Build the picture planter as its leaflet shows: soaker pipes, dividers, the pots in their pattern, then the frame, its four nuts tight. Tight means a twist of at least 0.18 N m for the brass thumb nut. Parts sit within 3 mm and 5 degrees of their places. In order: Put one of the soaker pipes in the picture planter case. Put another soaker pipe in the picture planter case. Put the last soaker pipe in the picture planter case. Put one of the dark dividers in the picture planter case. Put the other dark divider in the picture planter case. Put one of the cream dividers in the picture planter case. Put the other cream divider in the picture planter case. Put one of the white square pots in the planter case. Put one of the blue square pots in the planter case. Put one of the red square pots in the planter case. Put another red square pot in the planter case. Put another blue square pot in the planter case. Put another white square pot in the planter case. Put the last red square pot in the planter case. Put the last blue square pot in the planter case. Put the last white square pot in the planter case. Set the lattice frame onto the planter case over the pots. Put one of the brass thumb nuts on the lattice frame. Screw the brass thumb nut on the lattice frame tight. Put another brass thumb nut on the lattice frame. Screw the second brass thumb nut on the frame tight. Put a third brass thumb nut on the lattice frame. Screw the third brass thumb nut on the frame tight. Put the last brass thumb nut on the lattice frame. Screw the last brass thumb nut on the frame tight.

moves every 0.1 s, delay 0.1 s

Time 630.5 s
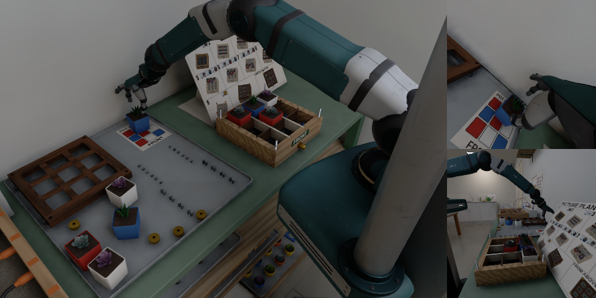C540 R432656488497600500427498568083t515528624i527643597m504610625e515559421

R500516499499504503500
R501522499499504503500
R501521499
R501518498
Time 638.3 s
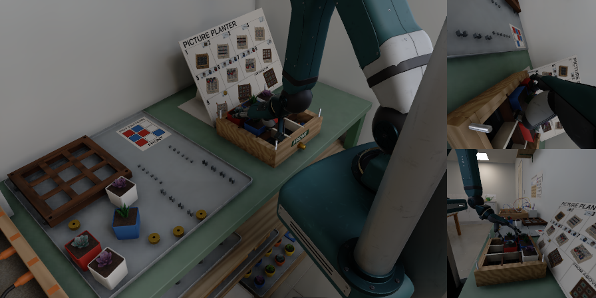C540 R530661468524589539417498556078t515535622i527643597m505613624e549526423

Rt501496501
hold
Rt500497501
Rt500497501
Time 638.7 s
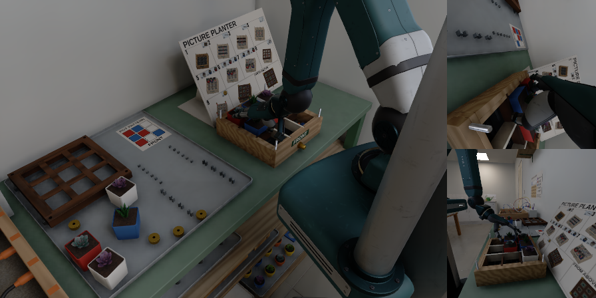C540 R530661468524589539417498556081t515532623i527643597m504612625e549526423

hold
hold
R500497499506500503500
R499495498512500507500
R496496500513501508500
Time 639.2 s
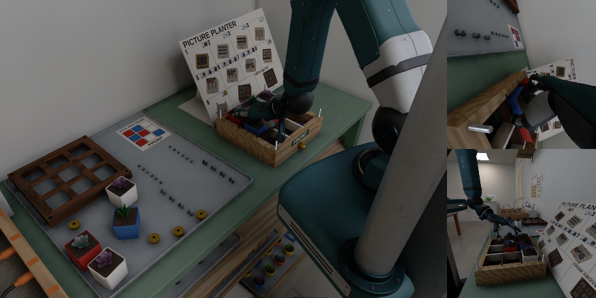C540 R530660468521587544417492556083t515529624i527643597m504612625e549527423

R494498504511501508500
R495499505t500501500
R497500504503500502500
hold
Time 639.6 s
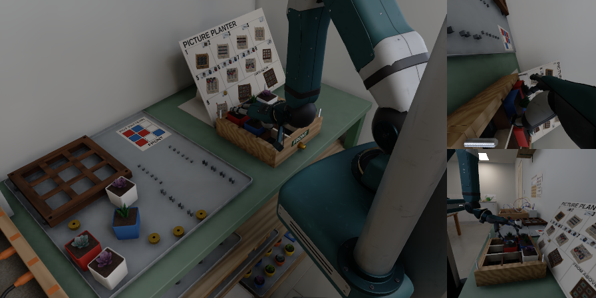C540 R528659470514583554419478555083t515529624i527643597m504611625e547531427

hold
Rt500499500
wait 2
R499500500t500501500
Rt500501500
R500498500
R502495499
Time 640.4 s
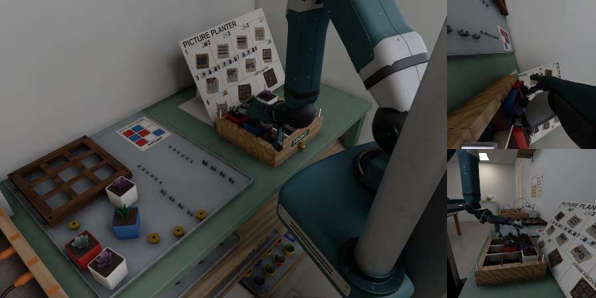C540 R528659470514583555419478554083t515529624i527643597m504611625e546532427

R504487500
R506481503500501499500
R514485512501503498500
R521494520503505498500
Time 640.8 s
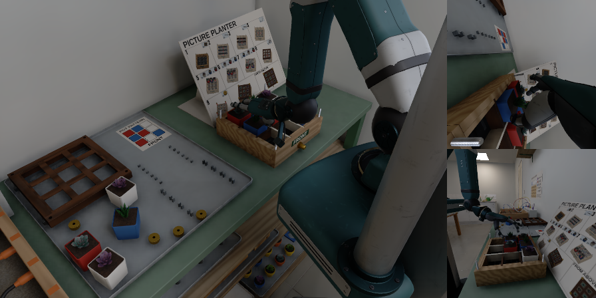C540 R530654471515582555420478555083t515530624i527643597m504611625e550526423

R525502525503506497500
R525506524503505497500
R517512516502503498500
R508518508501502499500
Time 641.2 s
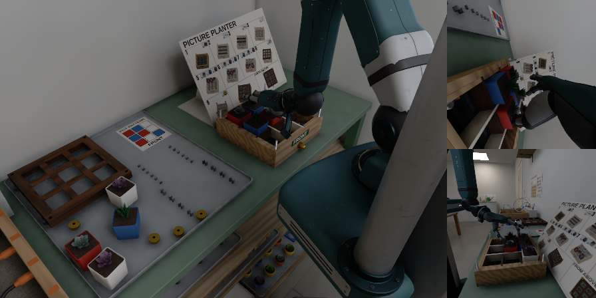C540 R538654479522580556423479560083t515530624i527643597m504611625e554528427

R502514504
R499506503
R498501502
R498500502500500500500t500499500
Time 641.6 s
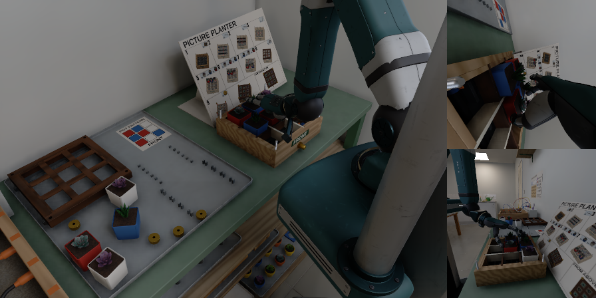C540 R540659482523579557423479561083t515530624i527643597m504611625e554533431

hold
hold
Rt500501500
hold
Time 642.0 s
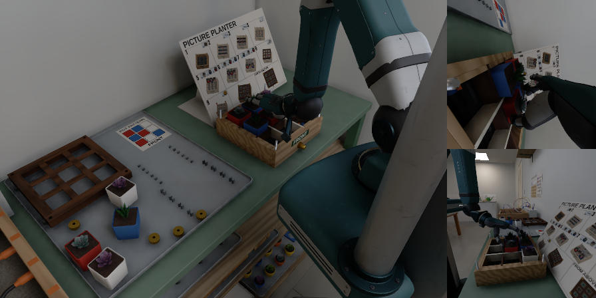C540 R540659483523579557423479561083t515529624i527643597m504611625e554533431

R500498500
R500490500
R499479500t500500499
R498466500500499500500t500499500
R494460500t500500499
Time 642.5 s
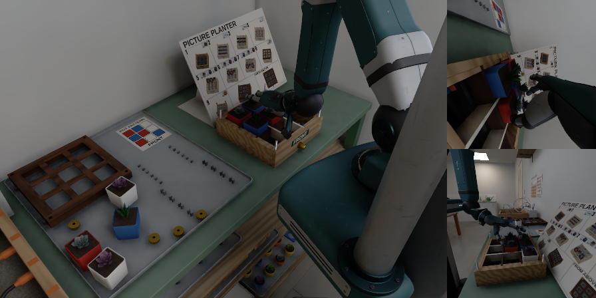C540 R539653483523579557423479560083t515530624i527643597m504611625e556526425

R478469499500495500500t500501500
R461482499500491500500t500501500
R451495499500489500500
R451503498500490500500
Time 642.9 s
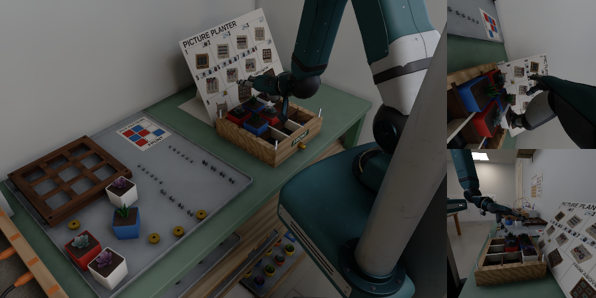C540 R531642482519579558419479555082t515530624i527643597m504611625e555520417

R465513498500493500500
R480519498500496500500
R491515498
hold
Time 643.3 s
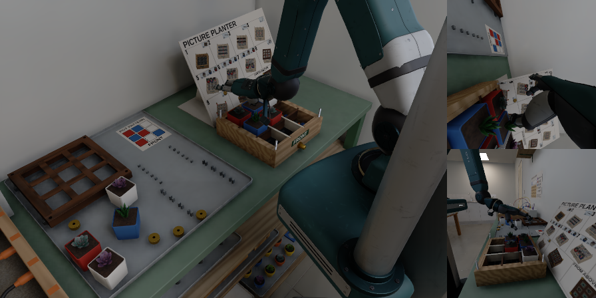C540 R516647482513579560414479546082t515530624i527643597m504611625e547524419

hold
hold
hold
hold
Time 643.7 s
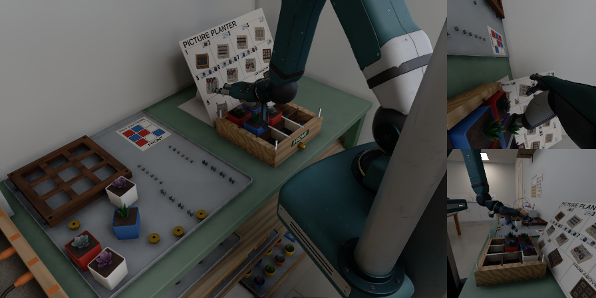C540 R515648482513579560414479546082t515530624i527643597m504611625e547525420

B499500503
B496500512
Rt500499500 B491500526
R500499499500500500500 B487500539
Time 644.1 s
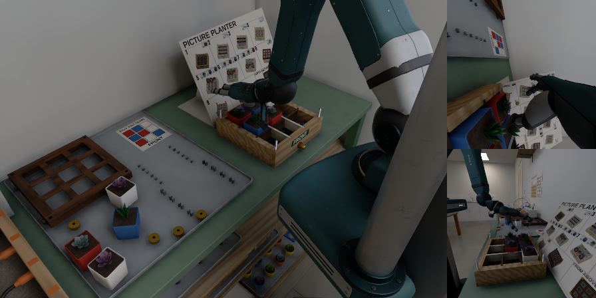C540 R514648481512579560413479545082t515530624i527643597m504611625e546525419

B483499550
R499500499 B479499560
B476499568
B474498573
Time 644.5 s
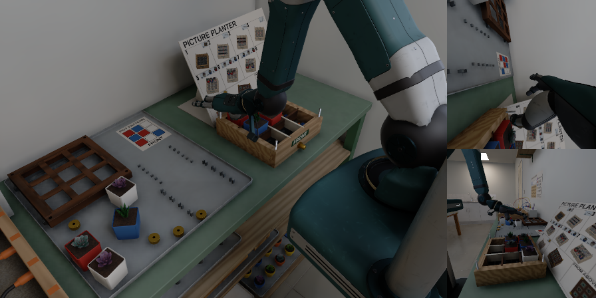C540 R500648463503579561408479532083t515529624i527643597m504611625e541525407

B474498577
Rt500501500 B474498577
B475498574
B476498570
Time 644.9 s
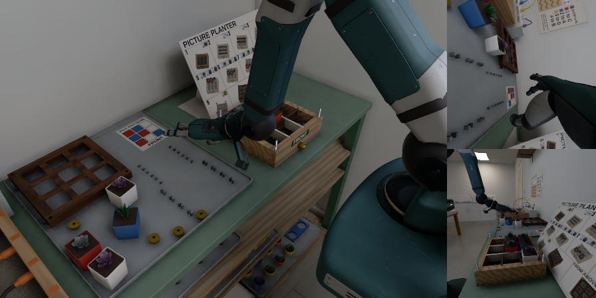C540 R482648429488579560403479508083t515529624i527643597m504611625e535525383

B478499563
B482499553
B486499543
R500500501 B490499530
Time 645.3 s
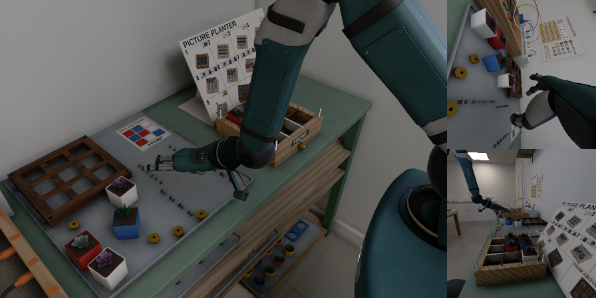C540 R476648404478579557403479491082t515530624i527643597m504611625e536525368

B495500516
R500500501
Rt500499500
hold
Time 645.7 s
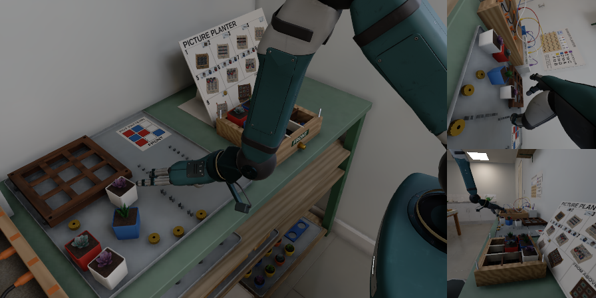C540 R475648398475579556403479487082t515530624i527643597m504611625e536525366

hold
hold
hold
R497496494496501501500
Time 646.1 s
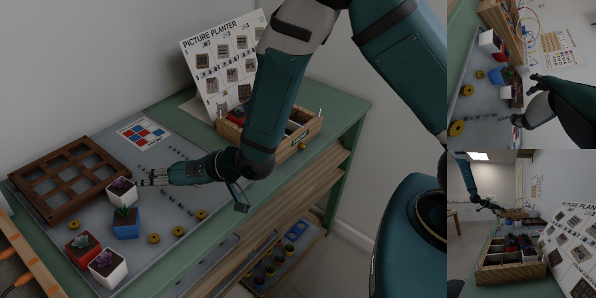C540 R475648398475579556403479487083t515529624i527643597m504611625e536525366

R493492486491502502500
R485496478485504503500
R478502472479507504500
R475508468476508504500
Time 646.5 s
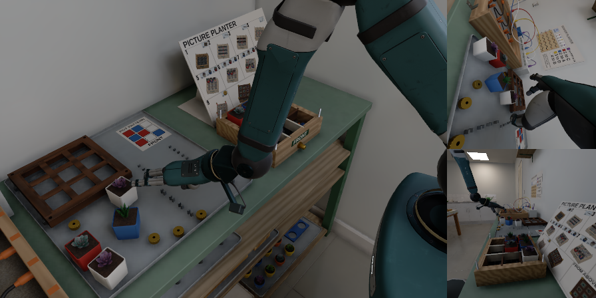C540 R472646392475584547403475493083t515529624i527643597m504611625e537523363

R474508467476509503500
R473508466476509502500
R473509466476510502500
R474510466477511502500
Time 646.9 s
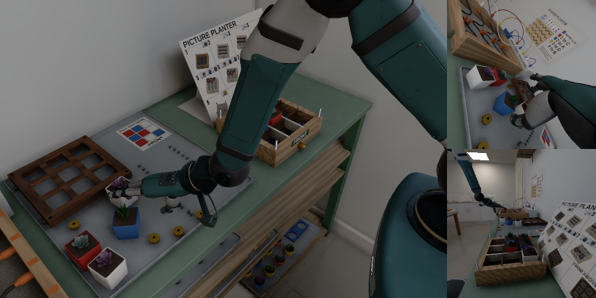C540 R461650378476595519405473515083t515529624i527643597m504611625e533525358

R474510466477511501500
R474510466477512500500
R474511466478512499500
R477509470481511499500
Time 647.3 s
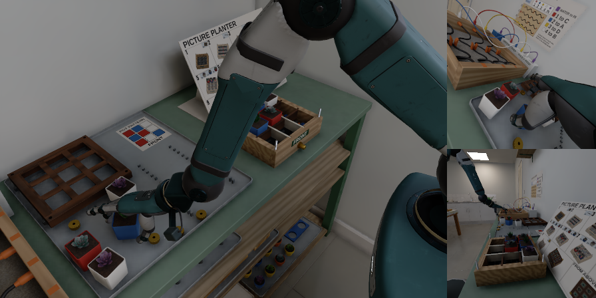C540 R450655364476597491410481538083t515529624i527643597m504611625e527530353

R482507476485509499500
R491504487492505500500
R497501495
hold
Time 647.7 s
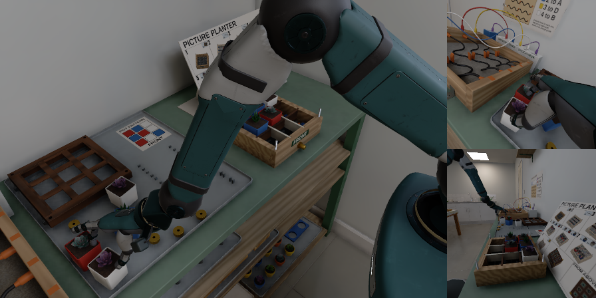C540 R443658353475593473415492552083t515529624i527643597m504611625e523535349

hold
R501510499500500499500t500501500
R501520498500499498500
R502523498
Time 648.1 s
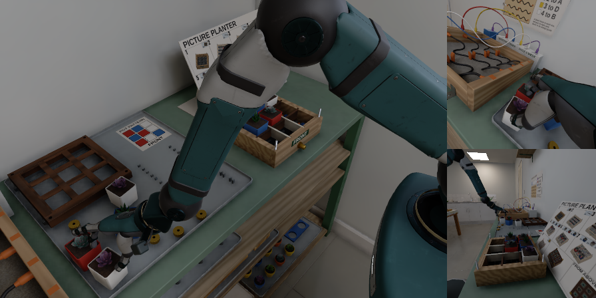C540 R443662353476593473415493552083t515530624i527643597m504611625e521537349

R502518498
R502509499
hold
R500500500
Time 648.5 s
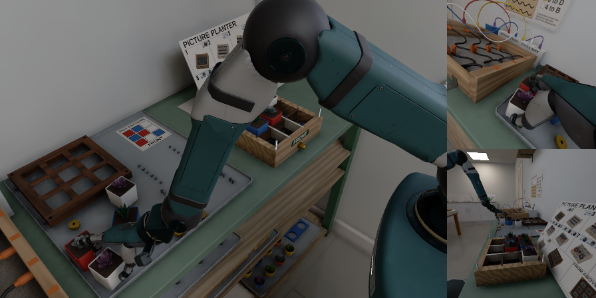C540 R444667352476593473415493551083t515530624i527643597m504612625e519541349

hold
Rt500506500m500495501
Rt500508498
Rt500509498m500494501
Rt501509498m500496501
Rt501508498m500496500
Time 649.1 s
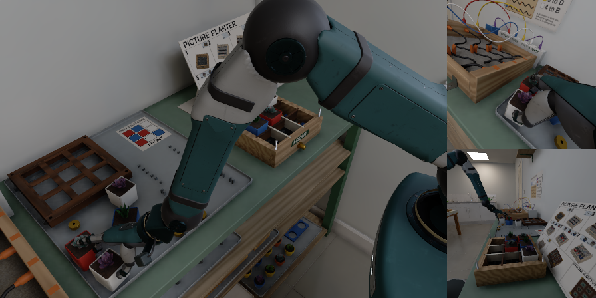C540 R443667352476593473415493551072t515538623i527643597m504607625e519541349

Rt501508498m500495501
Rt501509497
Rm500494501
Rt501508497m500494501
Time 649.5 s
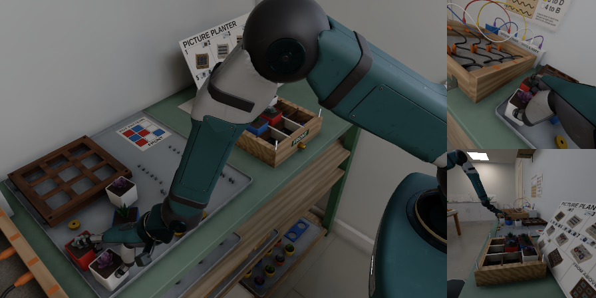C540 R444667352476593473415493551070t516541622i527643597m504608625e519541349

Rm500494501
hold
hold
R500500500504496497500
